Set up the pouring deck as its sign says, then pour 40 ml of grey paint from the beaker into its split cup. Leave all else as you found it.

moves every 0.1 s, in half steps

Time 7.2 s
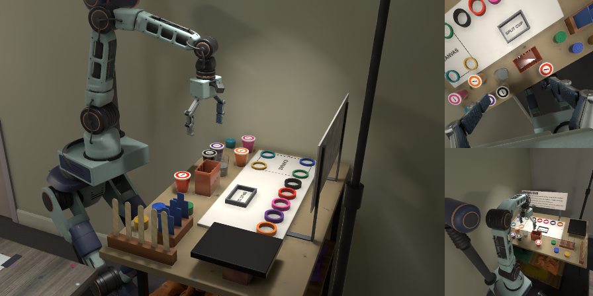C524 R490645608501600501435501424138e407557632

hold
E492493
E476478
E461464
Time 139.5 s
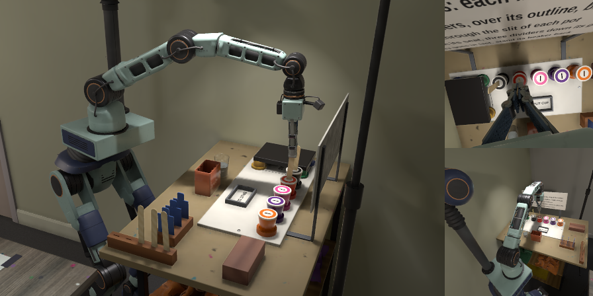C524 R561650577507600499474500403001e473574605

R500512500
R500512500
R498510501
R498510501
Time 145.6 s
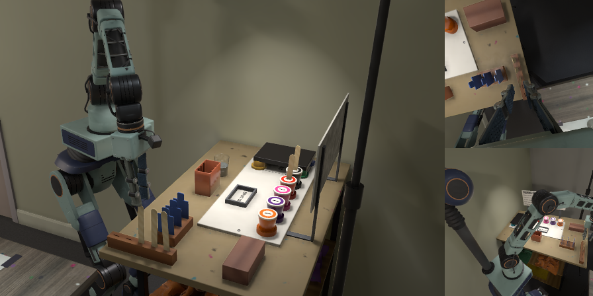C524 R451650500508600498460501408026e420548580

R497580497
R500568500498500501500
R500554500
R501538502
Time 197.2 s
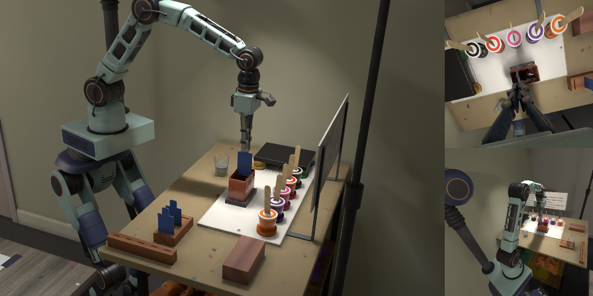C524 R523646578501600500461500408002e447546610

R500512500
R500512500
R500514500
R500514500
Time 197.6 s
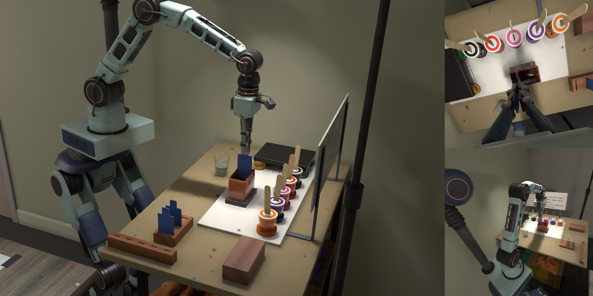C524 R523649578501600500461500408002e448546609

R500514500
R500512500
R500512500
R500512500
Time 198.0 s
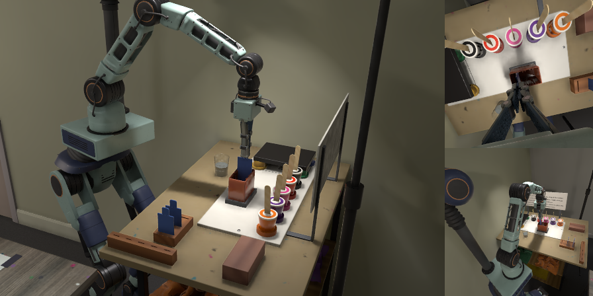C524 R523651578500600500461500408002e449547609

R498514501
R498514501
R501512502
R501512502
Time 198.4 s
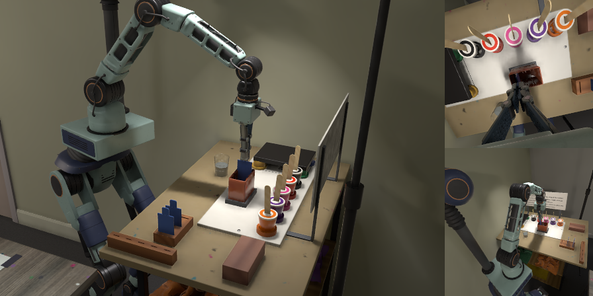C524 R523654578501600500461500408002e449548609

R500512500
R500512500
R500512500
R500514500
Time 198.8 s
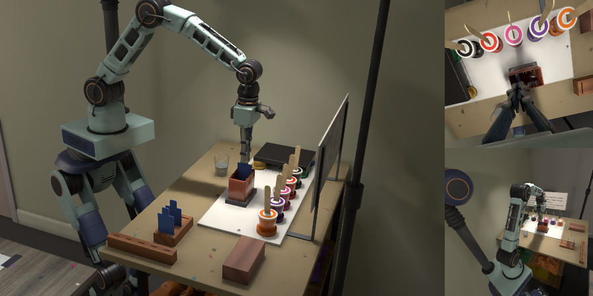C524 R523656578500600500461500408002e450548608

R500514500
R500514500
R500512500
R498512501
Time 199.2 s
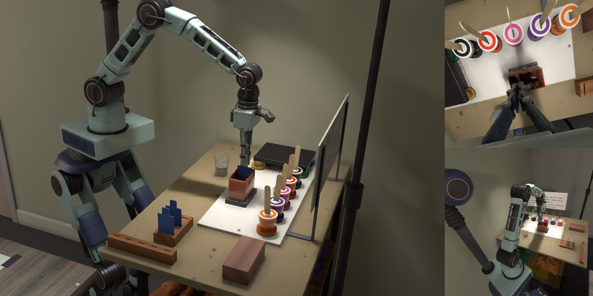C524 R523659578500600500461500408002e451549608

R498512501
R500512500
R500512500
R500514500
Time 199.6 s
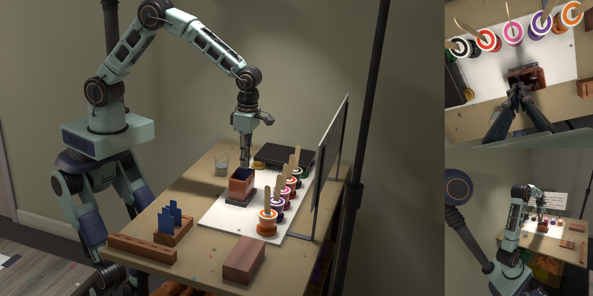C524 R523661578500600500461500408002e452550607

R500514500
R500512500
R500508500
hold
hold
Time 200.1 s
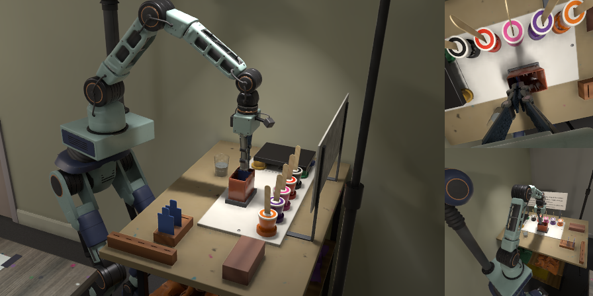C524 R523663578500600500460500408002e452550607

R502500499
hold
hold
hold
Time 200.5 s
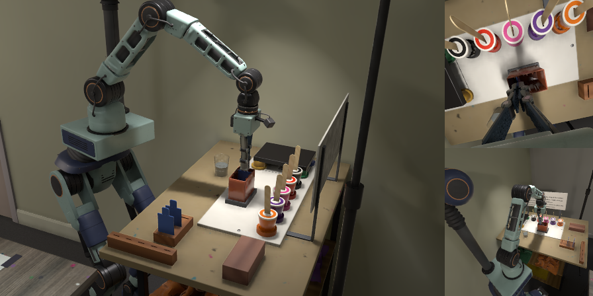C524 R523663578500600500460501408002e452550607

R500502500500500500510
R500502500500500500507
R500500500
hold
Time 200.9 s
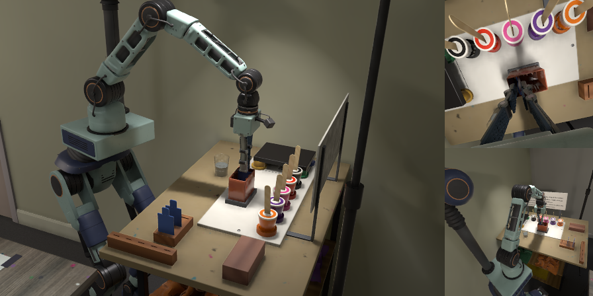C524 R523663578500600500460501408013e453551607

R500498500
R500490500
R498480501
R497462500
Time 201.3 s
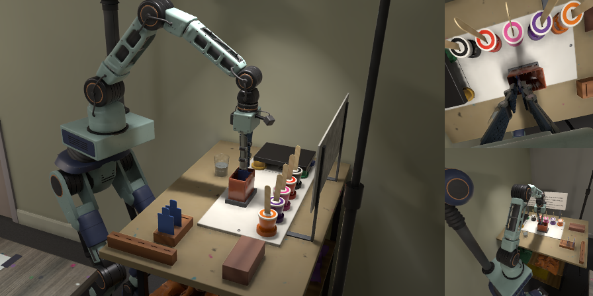C524 R523660578500600501461501408013e452550607

R494448492
R473448471
R450456450
R432468435
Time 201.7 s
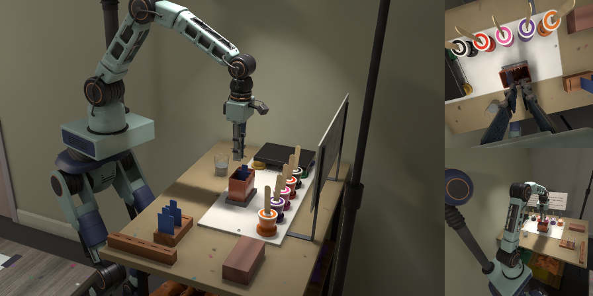C524 R516649570501600500461501408013e445545607

R425478427
R421488423
R421494423
R421500423
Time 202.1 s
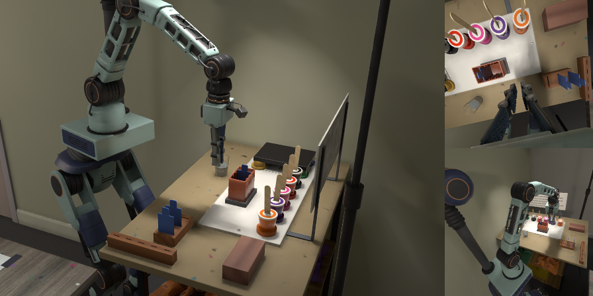C524 R499647554501600500461501408013e436542604

R423504424
R423508424
R423512424
R423520424
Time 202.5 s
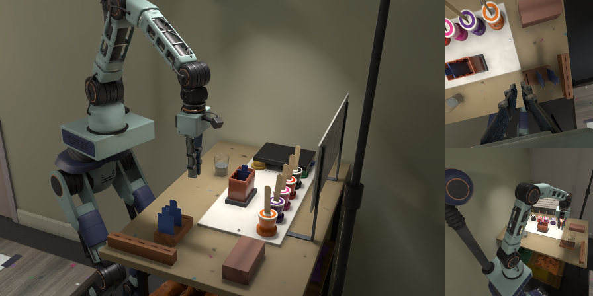C524 R482649537501600500461501408013e431542598

R428528427
R441536440
R454544455
R475552477
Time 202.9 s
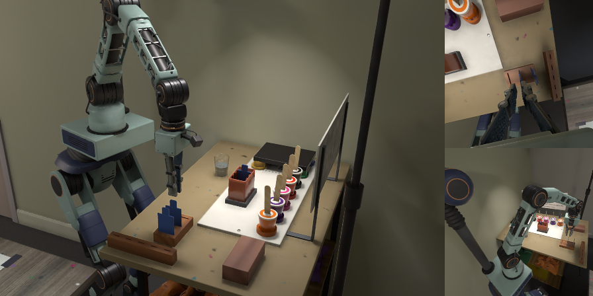C524 R470658525501600501460501408013e429545590

R491552492
R500540500
R501526502
R501512502
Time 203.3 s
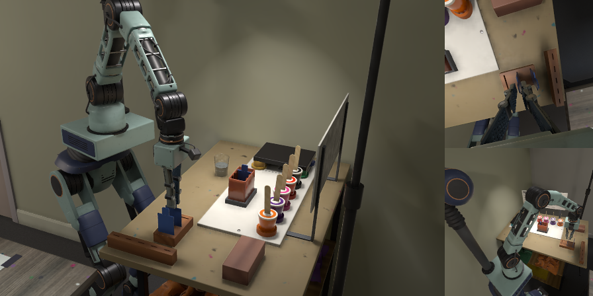C524 R470666525500600500460500408013e430548587

hold
hold
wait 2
R502500499500500500487
hold
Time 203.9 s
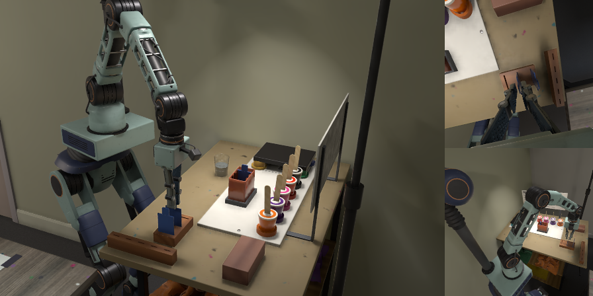C524 R470666525500600500460500408013e430548587

R500500500
hold
hold
hold
hold
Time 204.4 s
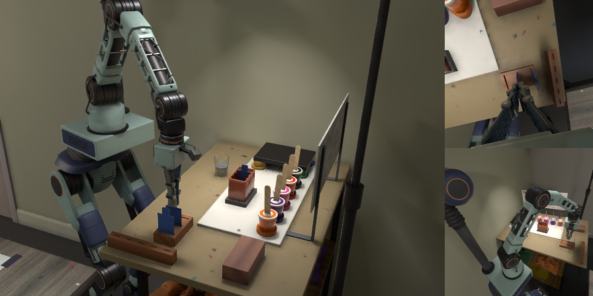C524 R470666525500600500460500408002e430548587

hold
hold
hold
R500494500
R500480500
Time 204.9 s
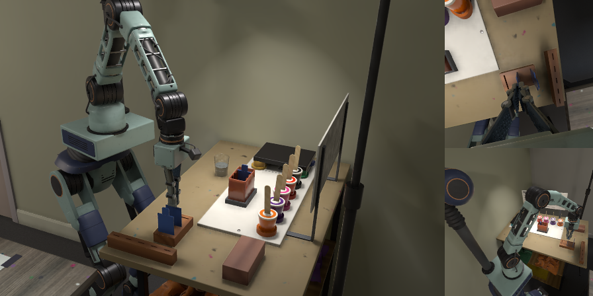C524 R470665525500600500460500408002e430548587

R503464503
R506456508
R522452520
R544450539
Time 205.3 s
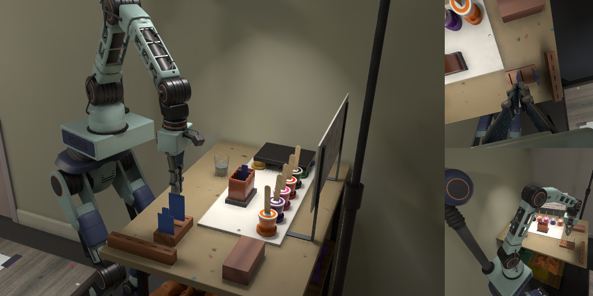C524 R472656527501600500460500408002e429545591

R561452556
R571452565
R577456569
R577460569
